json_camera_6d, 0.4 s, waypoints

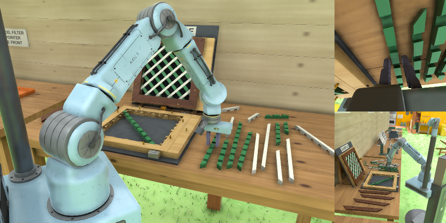R 164 117 1038, 0 93 37, 93 13 -34, 23. Base. Camera 524, 0 -93 -37
{"arm": {"position": [0.164, 0.117, 1.038], "rotation": [0.368, -0.348, 0.862, 0.930, 0.135, -0.342], "gripper": 0.023}, "base": [0.000, 0.000, 0.000]}

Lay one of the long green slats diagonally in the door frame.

{"arm": {"position": [0.166, 0.129, 1.042], "rotation": [0.367, -0.349, 0.862, 0.930, 0.134, -0.342], "gripper": 0.000}, "base": [0.000, 0.000, 0.000]}
